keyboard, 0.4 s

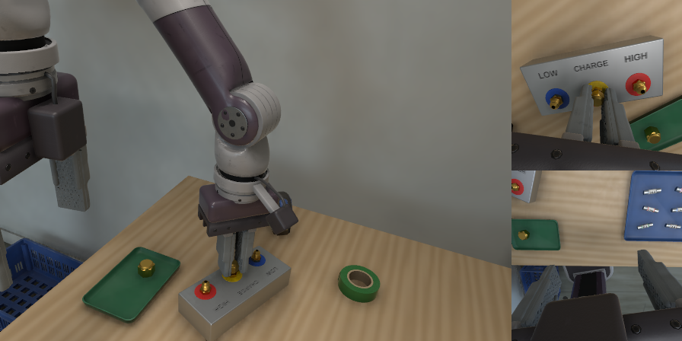R -163 210 257, 0 100 0, -16 0 -99, 94. L 4 375 420, 0 100 0, -91 0 -41, 14. Camera 434, 5 47 88, 100 -10 0

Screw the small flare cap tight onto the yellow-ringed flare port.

L> d1 e51 x14
